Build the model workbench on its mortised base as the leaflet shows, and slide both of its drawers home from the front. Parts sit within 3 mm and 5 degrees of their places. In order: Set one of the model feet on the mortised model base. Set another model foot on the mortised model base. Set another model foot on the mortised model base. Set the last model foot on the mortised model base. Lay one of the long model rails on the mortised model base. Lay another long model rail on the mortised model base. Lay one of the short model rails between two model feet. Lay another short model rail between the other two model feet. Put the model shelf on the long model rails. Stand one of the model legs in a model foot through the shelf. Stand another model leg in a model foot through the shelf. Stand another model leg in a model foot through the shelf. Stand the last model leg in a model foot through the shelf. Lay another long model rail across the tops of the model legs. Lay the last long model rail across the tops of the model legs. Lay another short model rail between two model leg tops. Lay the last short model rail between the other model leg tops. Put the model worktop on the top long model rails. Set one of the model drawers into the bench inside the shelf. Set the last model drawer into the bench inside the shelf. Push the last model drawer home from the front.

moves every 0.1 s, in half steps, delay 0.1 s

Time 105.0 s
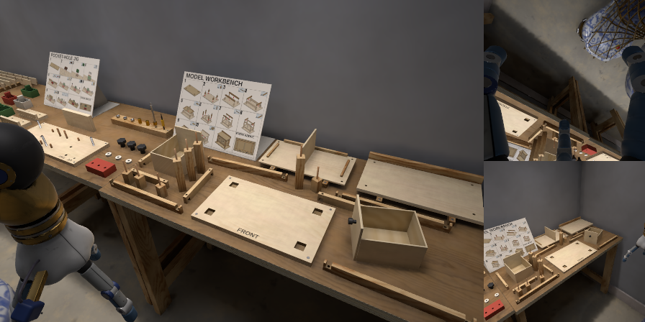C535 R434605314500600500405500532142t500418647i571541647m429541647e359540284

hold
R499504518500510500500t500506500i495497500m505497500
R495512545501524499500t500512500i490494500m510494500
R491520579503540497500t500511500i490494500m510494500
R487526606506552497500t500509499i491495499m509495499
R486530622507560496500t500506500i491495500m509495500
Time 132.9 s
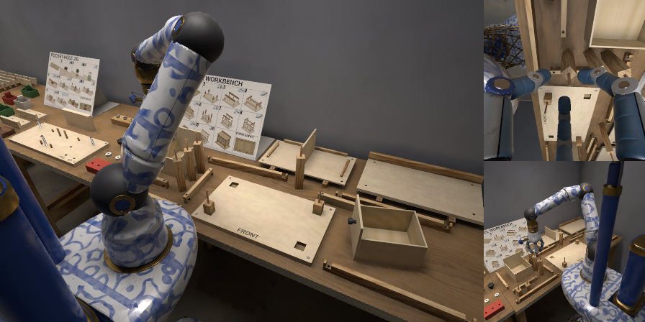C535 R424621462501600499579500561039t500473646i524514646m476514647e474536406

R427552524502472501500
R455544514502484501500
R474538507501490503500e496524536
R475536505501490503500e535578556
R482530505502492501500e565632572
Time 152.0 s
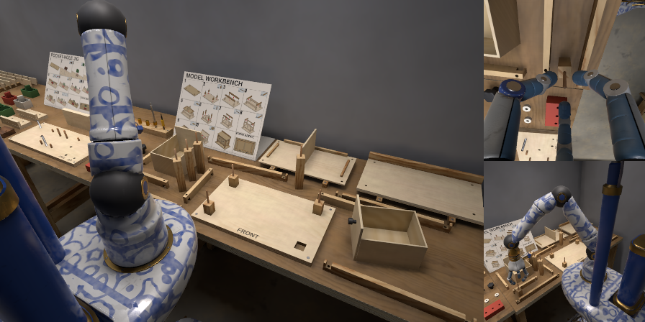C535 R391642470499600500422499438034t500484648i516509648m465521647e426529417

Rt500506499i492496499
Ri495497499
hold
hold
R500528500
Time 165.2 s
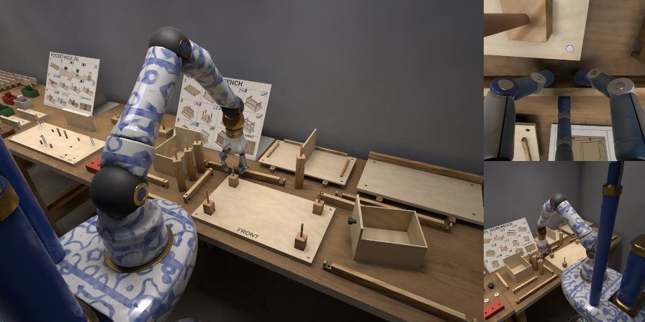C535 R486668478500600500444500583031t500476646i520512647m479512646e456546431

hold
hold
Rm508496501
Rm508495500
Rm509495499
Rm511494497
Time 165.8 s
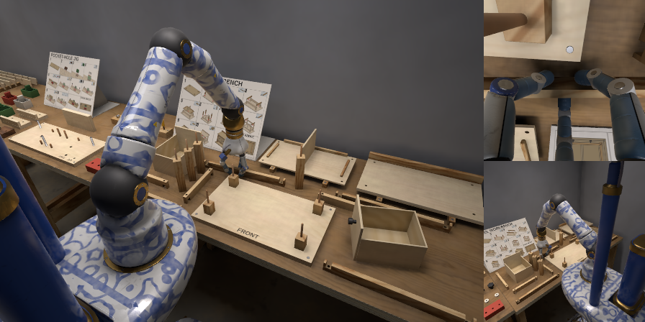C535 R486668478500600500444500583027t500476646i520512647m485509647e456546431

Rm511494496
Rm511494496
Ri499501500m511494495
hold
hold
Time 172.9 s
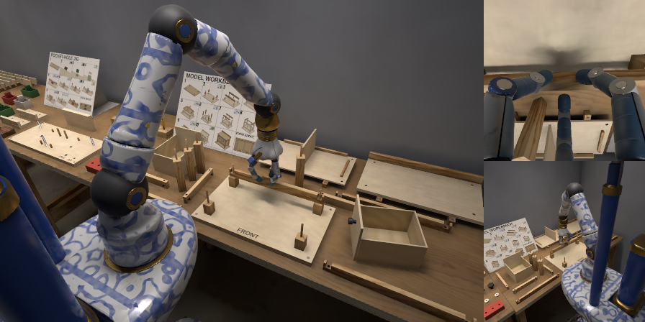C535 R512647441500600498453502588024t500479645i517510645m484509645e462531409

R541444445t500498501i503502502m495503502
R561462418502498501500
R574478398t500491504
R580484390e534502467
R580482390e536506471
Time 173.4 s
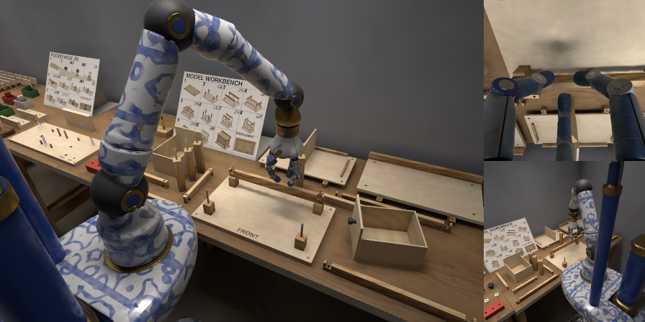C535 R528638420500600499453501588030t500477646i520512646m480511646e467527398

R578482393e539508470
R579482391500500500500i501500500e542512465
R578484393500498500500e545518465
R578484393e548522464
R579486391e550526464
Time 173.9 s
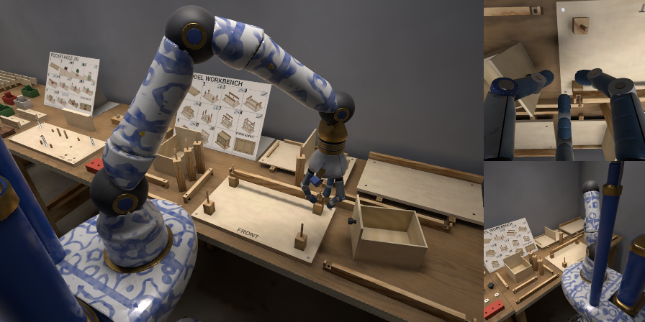C535 R549633392499600499451500587031t500476647i521512647m479512646e479532389

R577492390501500498500e557532461
R579500391
R574522398
R567554410
R556584422499498497500
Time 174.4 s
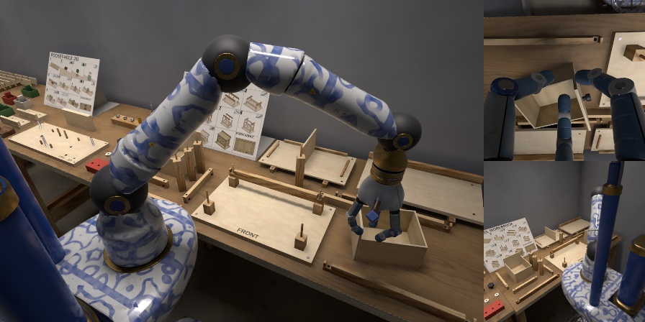C535 R569637365499600500451499587032t500476647i521512647m479512646e496544378

R547604435
R537602450
R527582463501500498500
R517552478
R507524493
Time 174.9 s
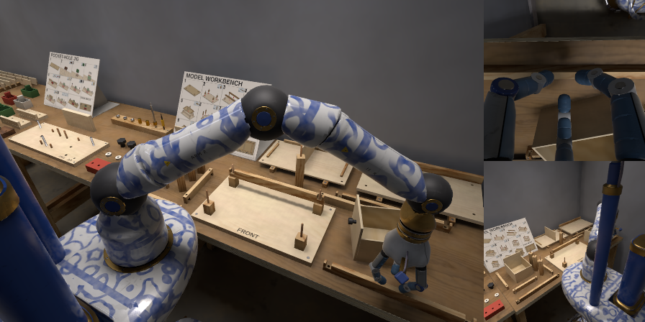C535 R578659353499600501450498587032t500476647i521512647m479512646e508562369

hold
hold
R502498501
hold
hold
R500520500
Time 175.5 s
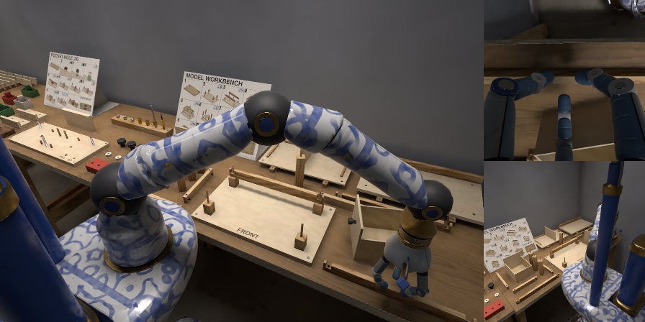C535 R578660353500600501451499587032t500476647i521512647m479512646e508562369

R500538500
R502542501
R502530504
R501518506
hold
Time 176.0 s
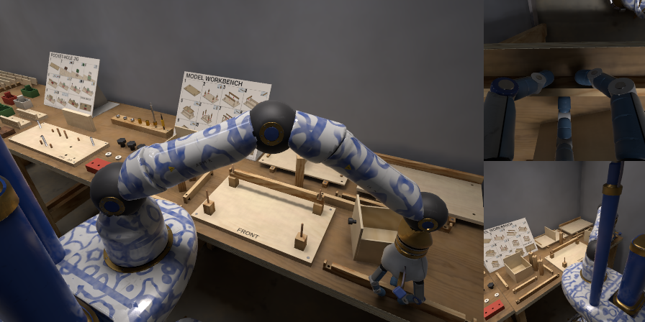C535 R579668353499600501451499587032t500476647i521512647m479512646e510567369

hold
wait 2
Rm506497501
hold
Rm507496500
Rm509495498
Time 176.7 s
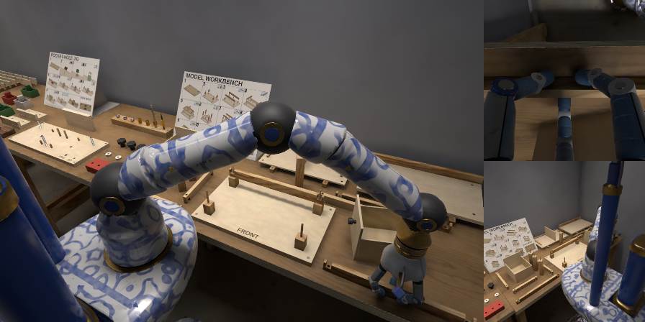C535 R579668353500600501451499587028t500476647i521512647m484510648e510566369

Rm509495497
Rm509494497
Rm510494496
Ri499501500
hold
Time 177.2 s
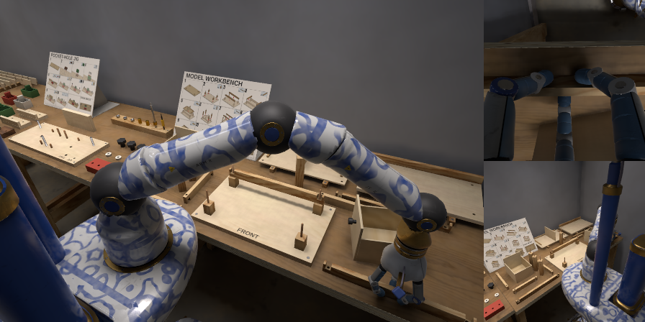C535 R579668353500600501451499587025t500475647i522511647m489506647e510566369

Ri498502500
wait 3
R500472500
R500444500e486472510
R500422500
R493416503
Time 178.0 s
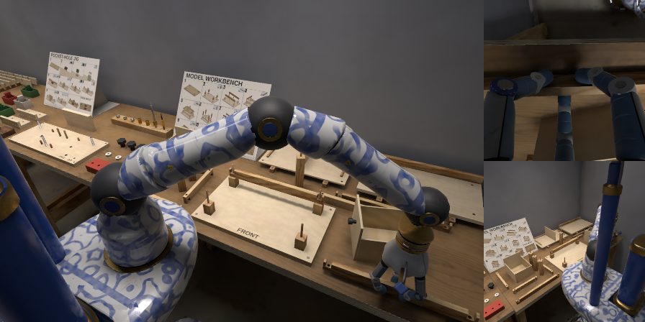C535 R579661353500600501451499587025t500475647i523511647m490506647e507562371

R473416518
R448424535
R426434550
R414444558
R407454565
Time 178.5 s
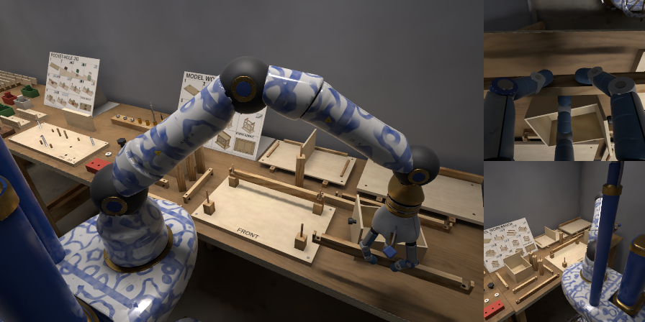C535 R567641361501600501451500587025t500475647i523511647m490506647e493541377

R402460569
R399470570
R397480569
R396488570501502503500
R398492571
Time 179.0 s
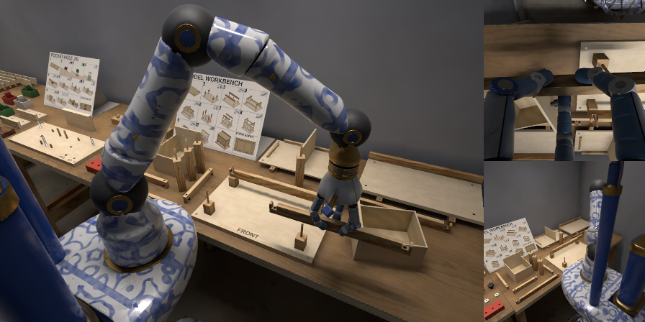C535 R541633379501600501451500587025t500475647i523511647m490506647e470525382

R398492571
R396494570
R397498569
R399506570
R404518566
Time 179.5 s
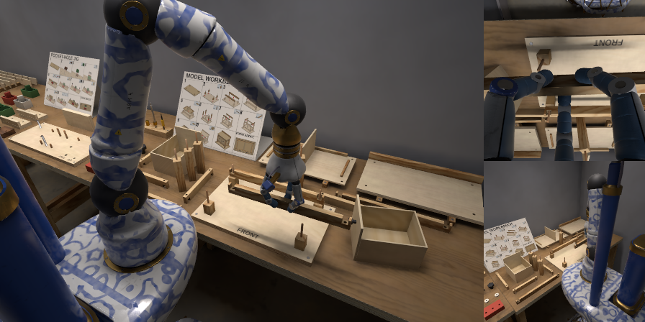C535 R514632396501600500451500587025t500475647i523511647m490506647e451517380

R413530560
R442536541
R470534521
R490520508
R496506502
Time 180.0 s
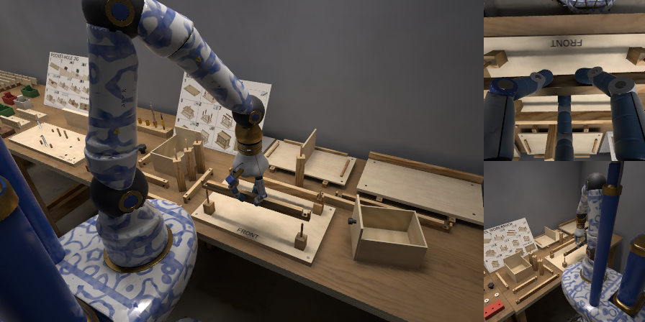C535 R498640407500600500451500587025t500475647i523511647m490506647e449517382

hold
hold
R500502500499502502500
R500504500498504503500
R502504501
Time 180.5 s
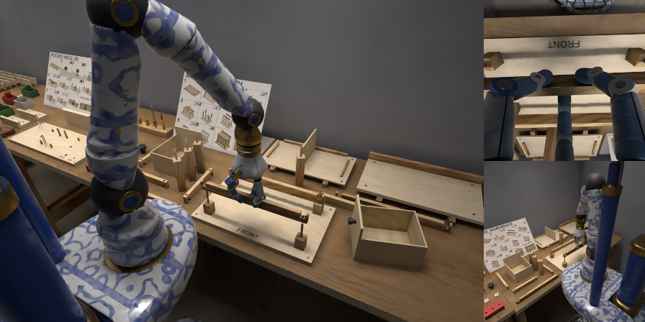C535 R498640407498600500452500588025t500475647i523511647m490506647e450518383

R502504501
R500504500
R500506500
R500506500
R500508500
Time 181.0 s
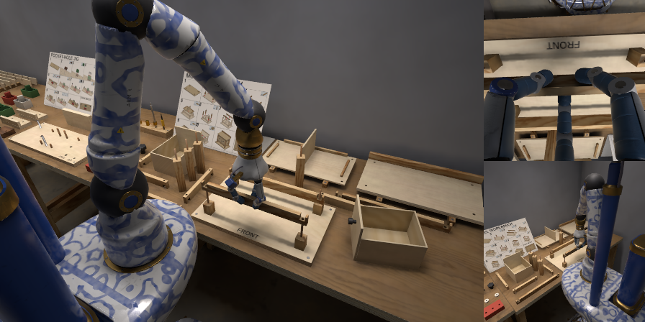C535 R498642407498600500453500588025t500475647i523511647m490506647e451518384

R500508500
R500508500
hold
hold
hold
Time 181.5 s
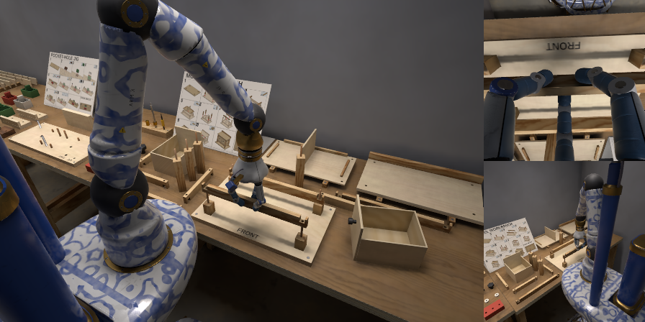C535 R498643407498600500453500588025t500475647i523511647m490506647e452518385

R501516498
R501534498
R500542500
R500540500e526514529
R498530499
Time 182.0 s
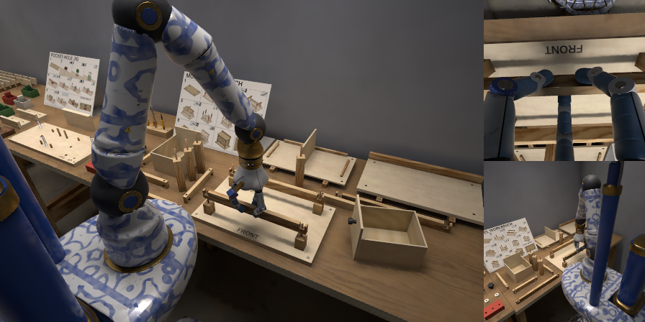C535 R498651407498600499453499588025t500475647i523511647m490506647e458521390

R500522500
R500510500
hold
hold
hold
Rm506496497
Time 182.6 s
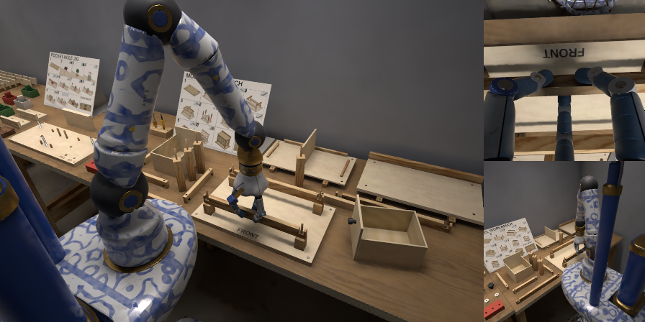C535 R498654407498600500453499588026t500475647i523510647m489506647e460522392

R500500500t500501500i499500500m502499499
Rt500499500i501500500m499500500
Rt500498500i501501500m499501500
Rt500497500i502502500m499501500
Rt500497500i503502500m498501500
Rt500497500i503502500m497502500
hold
Rt500501500i500501500m495503500
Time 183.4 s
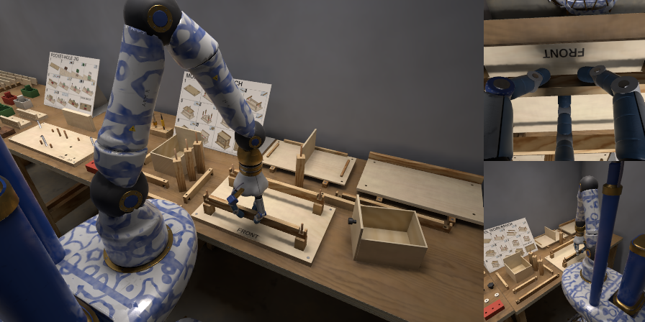C535 R498654407498600500453499588034t500471647i526513647m486508647e460522392

Rt500503500i497500500m491505500
hold
Ri497500500
hold
hold
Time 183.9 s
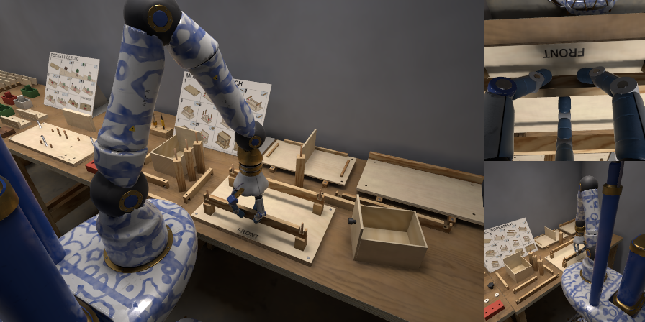C535 R498654407498600500453499588037t500474647i523513647m477513647e460522392

hold
R499478497t500503499i496498499m504497498
R496454499t500507498i492496497m509495497
R481438518500492500500t500510497i488494495m512493495
R464438541500482500500t500500501i501501501m499501501
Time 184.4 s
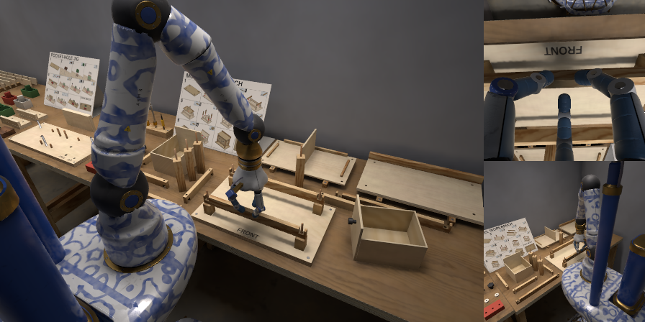C535 R496646408498600500451499587022t500480645i516509645m484509645e453519387

R445446565500472500500t500496501m495503502
R430454581500466500500
R422458590500462500500
R422460590501462503500i501500500
R421460591501460503500
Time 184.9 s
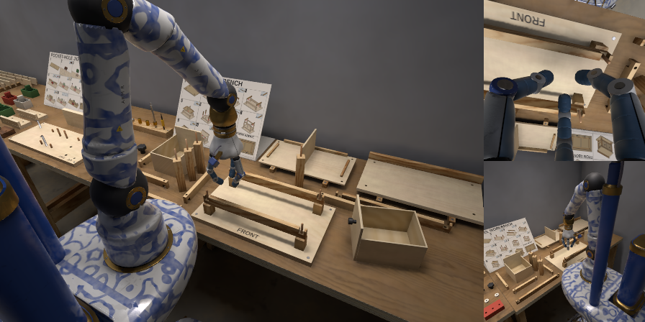C535 R479634428500600499427500569032t500476646i521512647m480512647e441516383

R421460591502460501500
R419462590502462501500
R421462591502462504500
R419462593501460503500
R419464593502460501500
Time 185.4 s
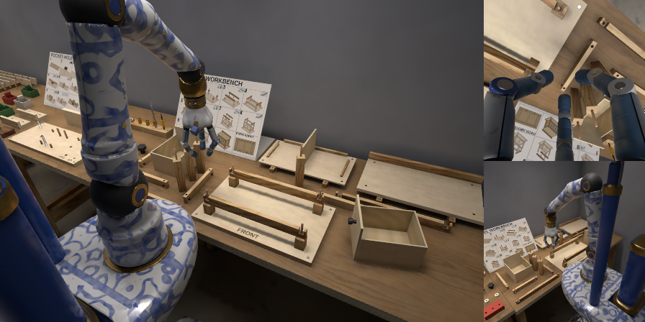C535 R458623451500600499408500539032t500476646i521512647m480512647e438516387

R419472593502460501500
R418480595502460504500
R417494596501460503500
R418506595502460501500
R421526591503462499500
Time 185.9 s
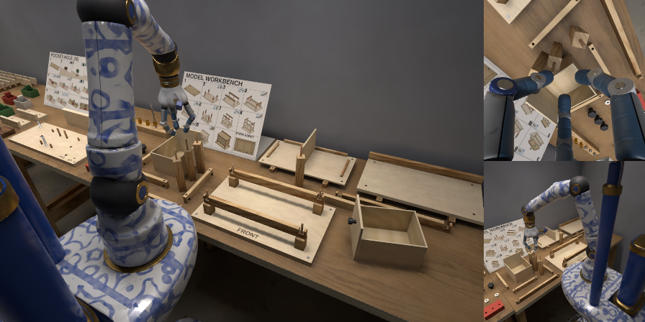C535 R436619476500600498400500504032t500476646i521512647m480512647e437522404

R423542588503464502500
R424556586503464502500
R428562584502464501500
R429566582503464499500
R429566582504466501500
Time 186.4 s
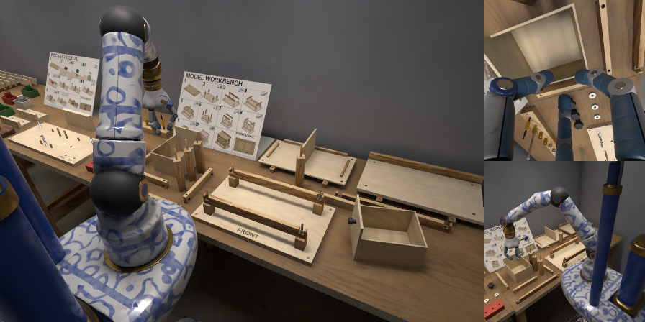C535 R417633498500600498404500471032t500476646i521512647m480512647e434536427

R430568581503466502500
R436570575502468501500
R455578554503476499500
R476582530504488501500
R492574512
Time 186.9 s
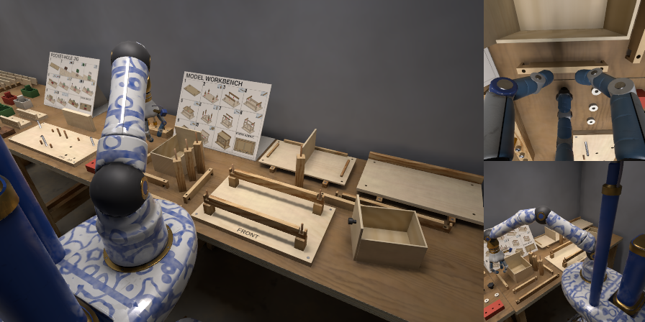C535 R402652514500600499414499450032t500476646i521512647m480512647e427557443

R499558504
R502534501
hold
R503502499500500500500
hold
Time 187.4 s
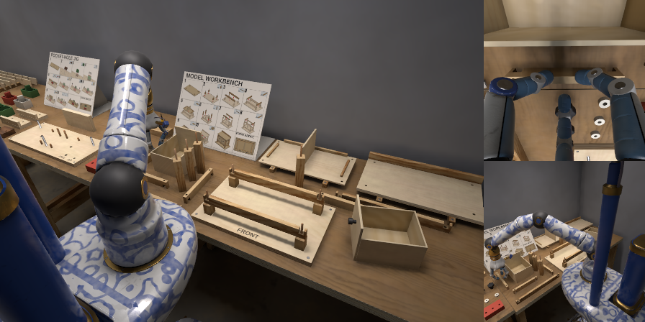C535 R402660514500600500414500450032t500476646i521512647m480512647e427561445

R500500500
hold
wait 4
R500518500
R498538499
R497542501
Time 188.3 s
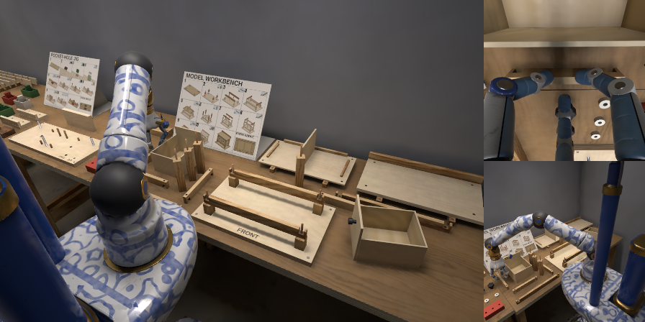C535 R402662514500600500414500450032t500476646i521512647m480512647e426563446

R496532502
R496516502
R497506501
hold
hold
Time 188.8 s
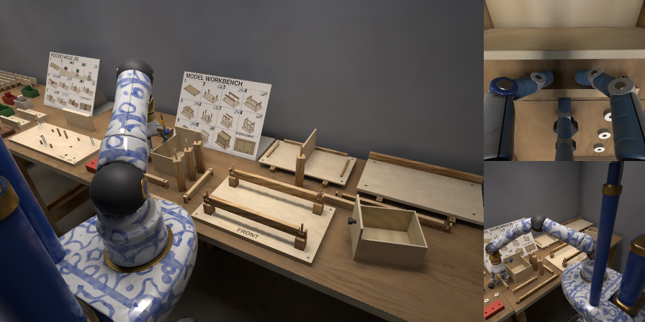C535 R401668515500600499414500450032t500476646i521512647m480512647e426566448

Rm504498501
hold
Rm504497501
Rm506496499
Rm507496498
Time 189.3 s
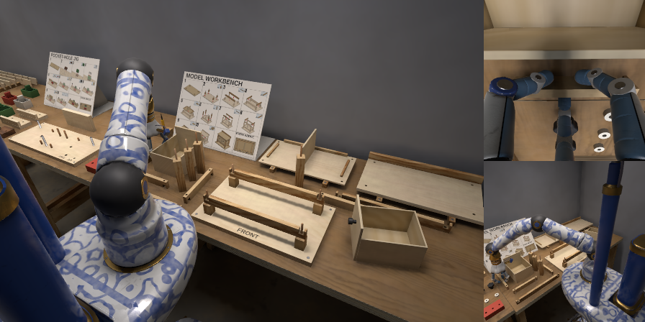C535 R401668515500600500414500450029t500476646i521512647m483510648e426566448

Rm507496498
Rm507496498
Rm507496497
Ri499501500m507496497
Rt500501500
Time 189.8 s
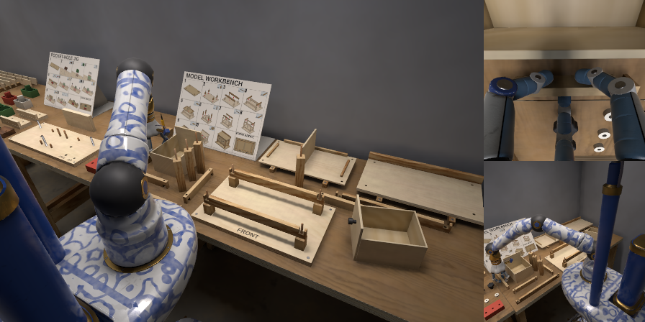C535 R401668515500600500414500450025t500475646i522511647m489506647e426566448

hold
hold
R500472500i498501499
R500442500
R501420498e497458479
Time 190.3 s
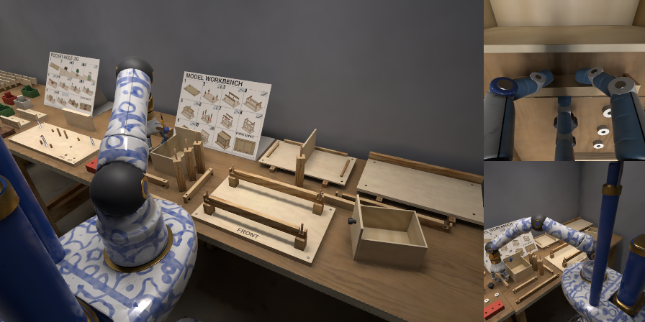C535 R401662515500600500414500450025t500475647i522511647m489506647e426563446

R501414498
R500408500
R500406500
R505406496500506500500
R513410487500514500500
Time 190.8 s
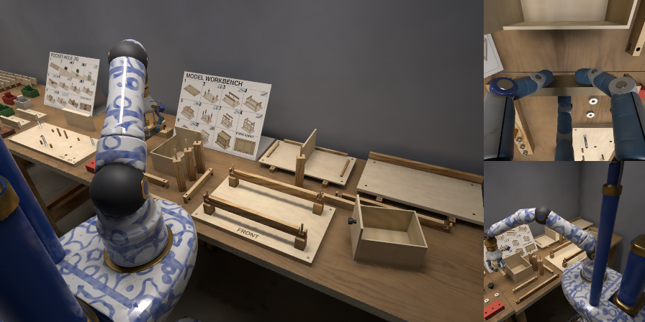C535 R402638514500600500413500451025t500475647i522511646m489506647e426552440

R530426469500536500500
R547444454498556499500
R557454442497570501500
R562456438499576502500
R563458436500578500500
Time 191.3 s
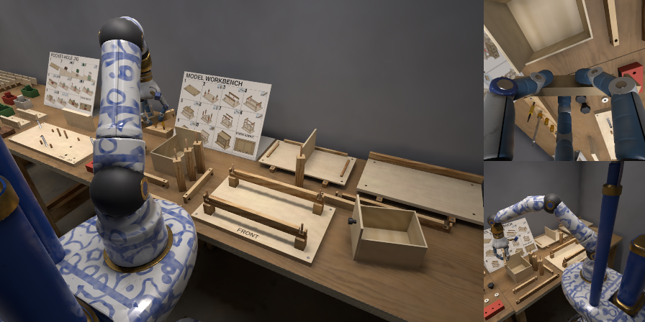C535 R414623502499600501400499499025t500475647i522511646m489506647e431536426

R562460435498578499500
R562468435497580501500
R563476436499580502500
R565486438499580502500
R563494436497578501500
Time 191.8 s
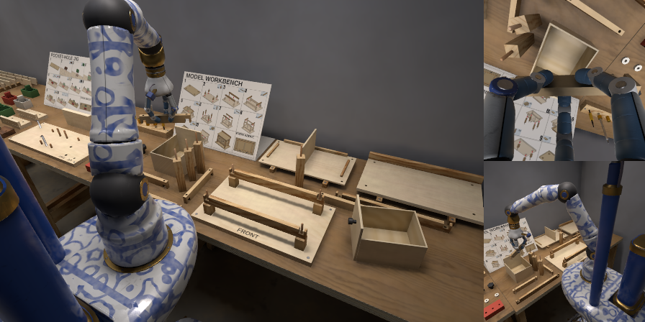C535 R430616486499600502424498565025t500475647i522511646m489506647e433524409

R562498438497578501500
R562500438497578501500
R563500436498578499500
R563500436498578499500
R562498435499576502500
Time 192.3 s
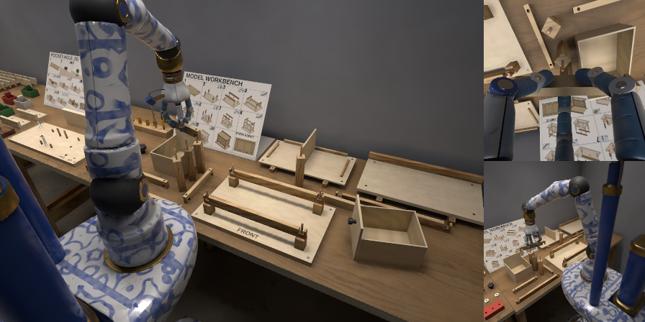C535 R447616469500600501485499599025t500475647i522511646m489506647e435519396

R561500437499576502500
R561512437499578502500
R562528438498578499500
R562550438497578501500
R562570438499576502500
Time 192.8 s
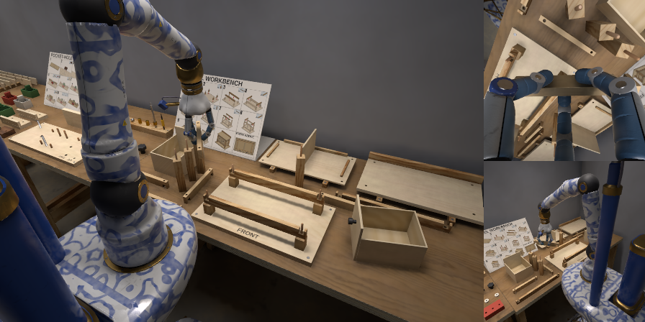C535 R463622453499600501554500584025t500475647i522511646m489506647e437517389

R560584439500574500500
R555588443500570500500
R537576462500546500500
R519562482498522499500
R506536494
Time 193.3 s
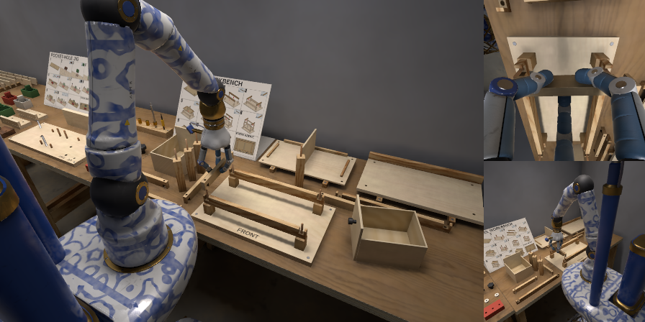C535 R474642442498600501587501549025t500475647i522511646m489506647e442520397

R501512498501502498500
hold
hold
R499500502497500501500
R500504500496500502500
